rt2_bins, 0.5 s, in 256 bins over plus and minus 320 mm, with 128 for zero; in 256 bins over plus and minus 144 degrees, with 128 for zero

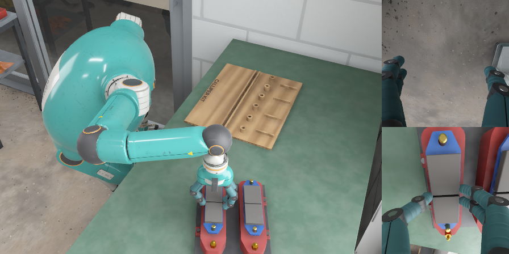R 313 -600 930, 1 2 -100, 99 -15 1, 42, tips 0 -30 145, 12 30 147, -12 30 147. L 85 354 217, 0 1 -100, 0 -100 -1, 126, tips 0 75 145, 12 -74 147, -12 -74 147. Base. Camera 191 -1252 1812, 7 73 -68, 100 -10 0

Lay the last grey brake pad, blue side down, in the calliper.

0 128 129 140 128 128 128 98 128 119 128 128 136 128 128 136 128 128 128 128 128 128 128 0 128 128 128 128 128 128 128 128 128 128 128 128
